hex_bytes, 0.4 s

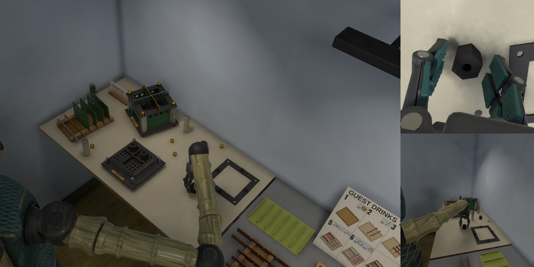R 92 1509 1121, 0 100 0, 92 0 39, 60. Base. Camera 2332, 6 72 69, 100 -8 0

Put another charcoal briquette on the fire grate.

7F981182880F7FF7FED31800800800
